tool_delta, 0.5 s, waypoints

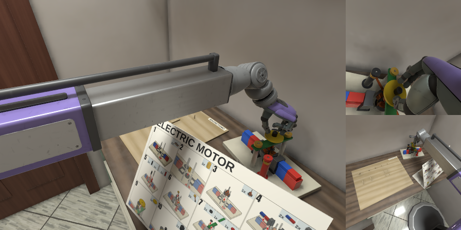R 316 420 511, 4 100 2, 100 -3 -6, 26, tips 15 27 122, 24 68 123, 6 68 123, -9 31 77, -18 31 67. Base. Camera 584, -2 57 82, 100 3 0

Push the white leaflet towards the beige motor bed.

R500501477500500500501t500500500i500501500m500500500r500500501l500501503 B500500500
